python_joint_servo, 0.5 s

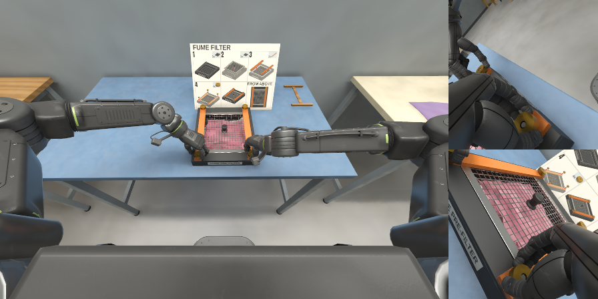R joints 87 50 -111 127 37 -55 71, 445 -102 63, 0 1 -100, 90 44 0, 17, tips 20 26 104, 20 53 105, 5 58 106, -8 35 50, -18 34 46. L joints 92 44 -114 101 125 -47 -69, 442 106 62, 0 0 -100, 26 97 -1, 19, tips 16 -25 104, 19 -57 105, 3 -57 105, -9 -36 47, -18 -35 43. Torso joints 743. Base. Head 0 55. Camera 125 2 553, 57 0 -82, 0 -100 0
right.servo_j([1.517, 0.869, -1.931, 2.225, 0.653, -0.961, 1.236])
right.gripper.move(0.017)
right.move_thumb(0.020, 0.026, 0.104)
right.move_index(0.020, 0.053, 0.105)
right.move_middle(0.005, 0.058, 0.106)
right.move_ring(-0.008, 0.035, 0.050)
right.move_little(-0.018, 0.034, 0.046)
left.servo_j([1.614, 0.774, -1.995, 1.770, 2.178, -0.824, -1.204])
left.gripper.move(0.019)
left.move_thumb(0.016, -0.025, 0.104)
left.move_index(0.019, -0.057, 0.105)
left.move_middle(0.003, -0.057, 0.105)
left.move_ring(-0.009, -0.036, 0.047)
left.move_little(-0.018, -0.035, 0.043)
torso.move(0.743)
base.move(0.000, 0.000, 0.000)
head.move(0.001, 0.960)

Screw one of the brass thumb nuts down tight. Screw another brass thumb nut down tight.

right.servo_j([1.485, 0.814, -1.904, 2.241, 0.600, -1.173, 1.486])
right.gripper.move(0.001)
right.move_thumb(0.017, 0.041, 0.099)
right.move_index(0.019, 0.045, 0.103)
right.move_middle(0.005, 0.050, 0.103)
right.move_ring(-0.008, 0.036, 0.048)
right.move_little(-0.018, 0.034, 0.044)
left.servo_j([1.577, 0.707, -1.943, 1.668, 2.229, -1.012, -1.436])
left.gripper.move(0.004)
left.move_thumb(0.008, -0.054, 0.090)
left.move_index(0.017, -0.039, 0.099)
left.move_middle(0.004, -0.039, 0.097)
left.move_little(-0.018, -0.034, 0.043)
